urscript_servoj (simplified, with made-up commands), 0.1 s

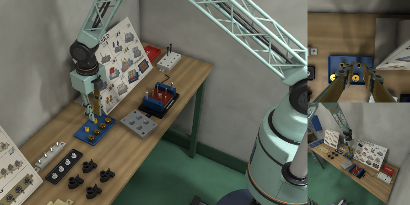R joints -14 50 100 0 29 20, 805 189 63, 0 0 -100, -11 -99 0, 30. Torso joints 162. Camera 54 994 1122, 36 -64 -68, -87 -50 1
servoj([-0.2383, 0.8784, 1.7534, 0.0007, 0.5096, 0.3529])
rq_move(212)
set_torso([0.162])

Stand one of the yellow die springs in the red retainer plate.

servoj([-0.2376, 0.8954, 1.7547, 0.0049, 0.4889, 0.3491])
